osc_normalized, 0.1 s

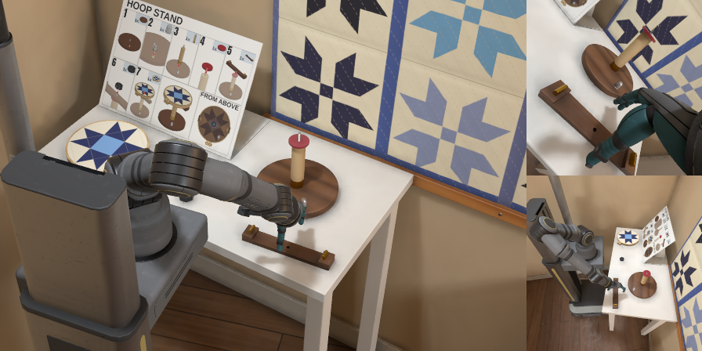R 252 -258 53, 0 0 -100, 100 -6 0, 81, tips 13 -10 103, 20 89 104, 5 88 105. Base. Camera -1040 -696 1425, 70 27 -66, 37 -93 1

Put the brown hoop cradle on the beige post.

[0.000, 0.003, -0.007, 0.000, 0.000, 0.000, -0.96, 0.000, 0.029, 0.005, 0.000, -0.034, 0.003, -0.001, -0.030, 0.001, 0.000, 0.000, 0.000]
